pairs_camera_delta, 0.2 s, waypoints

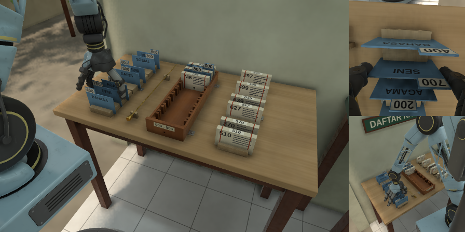R -273 -104 966, 2 76 65, -91 -25 32, 121, tips 0 -74 176, 30 112 167, 0 70 178, -30 112 167. Base. Camera 613, -2 -76 -64

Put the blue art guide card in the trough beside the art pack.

position x=-1 y=-19 z=-15 grip=-15 thumb thumb_x=+0 thumb_y=+4 thumb_z=+1 index index_x=+0 index_y=-6 index_z=+4 middle middle_x=+0 middle_y=-7 middle_z=+1 ring ring_x=+0 ring_y=-8 ring_z=+4 | base forward=+0 left=+0 turn_left=+0.0
